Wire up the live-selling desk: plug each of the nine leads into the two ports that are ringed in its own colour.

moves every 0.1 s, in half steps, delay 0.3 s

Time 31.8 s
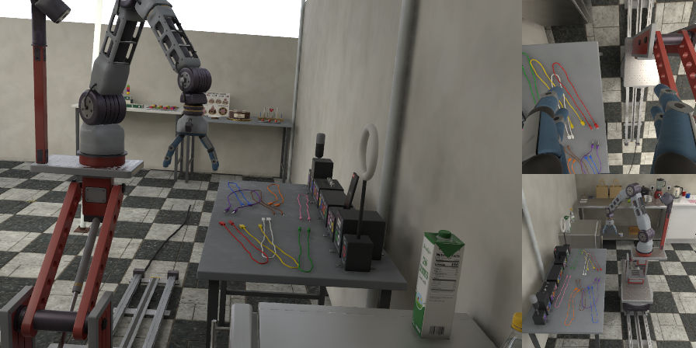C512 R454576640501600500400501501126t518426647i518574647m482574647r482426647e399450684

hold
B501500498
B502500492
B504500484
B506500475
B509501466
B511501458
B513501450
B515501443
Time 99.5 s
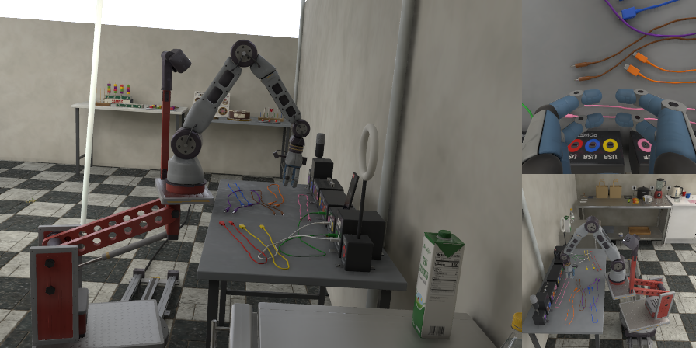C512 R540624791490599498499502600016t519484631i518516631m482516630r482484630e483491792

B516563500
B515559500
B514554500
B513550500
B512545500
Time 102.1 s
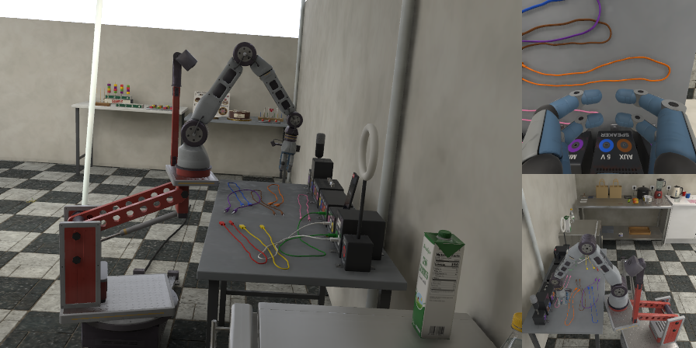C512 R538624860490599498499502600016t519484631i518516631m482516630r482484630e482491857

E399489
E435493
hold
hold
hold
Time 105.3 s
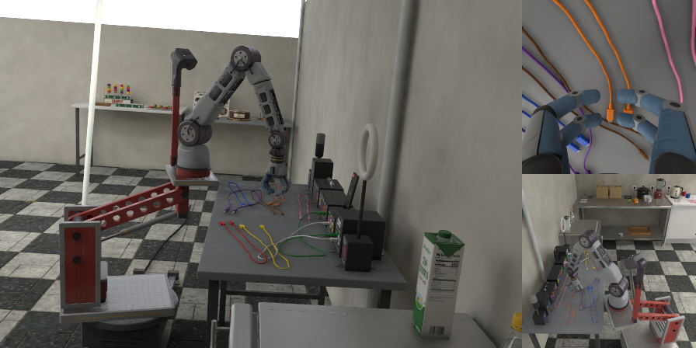C512 R527642811500600500587500450020t519482631i518518631m482518630r482482630e486496829

hold
hold
R501514499497500497500t500501500i500499500
R506528497493500496500t500505498i500492497m500493497r500507497
R504536499490500495500t500502500i500499500m500499500r500501500
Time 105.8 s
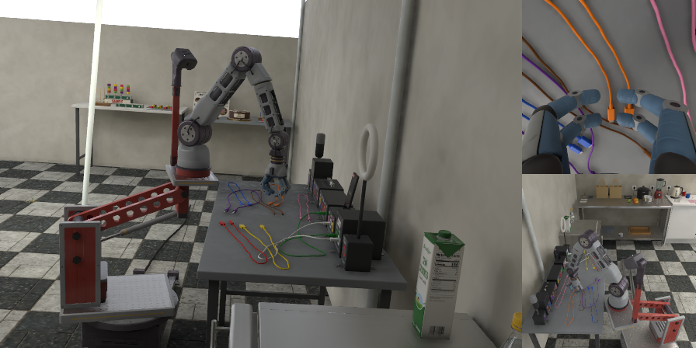C512 R527642811500600500586500449020t519482631i518518631m482518630r482482630e486496829

R503532500490500495500t500504499i500495498m500495498r500505498
R500528500493500496500t500508496i500488494m500488494r500512494
R500520500t500499501i500501501m500501501r500499501
R497512500
hold
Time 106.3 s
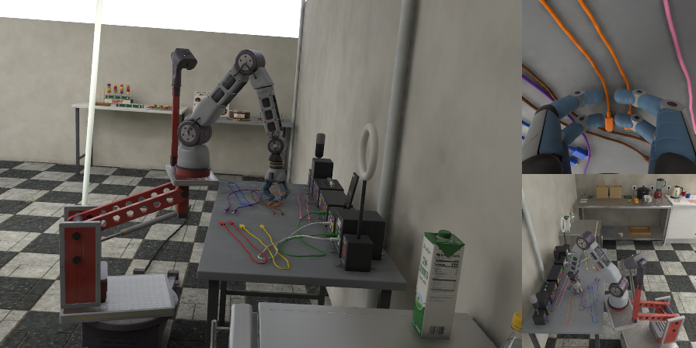C512 R528649810504600493586493449008t519488629i518512628m482512628r482488628e491500828

R500500500
hold
hold
Rt500502501i500497500m500497500r500503500
Rt500504501i500495500m500496500r500505500
Rm500495500
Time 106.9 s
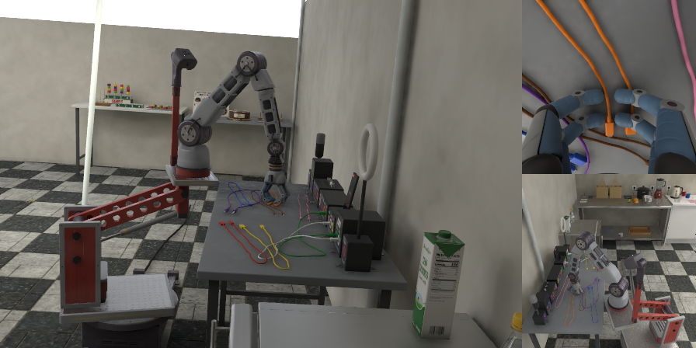C512 R528651810504600493586493449013t519486630i518515631m482515630r482485630e492501828

Rt500503500i500495500m500495500r500505500
Rt500503500i500495500m500495500r500505500
Ri500495500m500495500r500505500
Rt500503501i500495500m500495500r500505500
Rt500503501i500495500m500501500r500499500
Rt500504500i500494499r500500499
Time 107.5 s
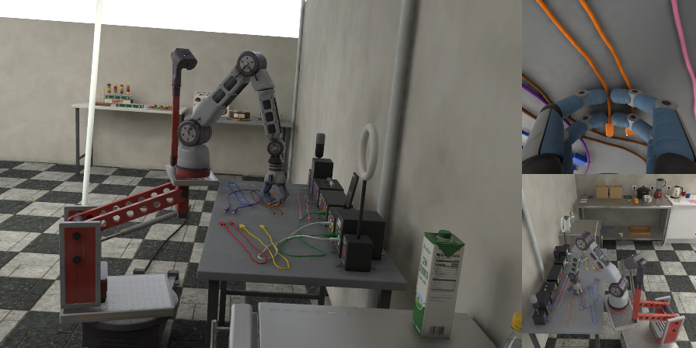C512 R528651810504600493586493449000t519492630i518508631m482509631r482492631e492501828

Rt500500499i500498499m500498499r500502499
Rt500503497i500493495m500492496r500508496
Rt500504497i500492495r500508496
Rt500505497i500491494m500491495r500509495
Rm500490495r500510495
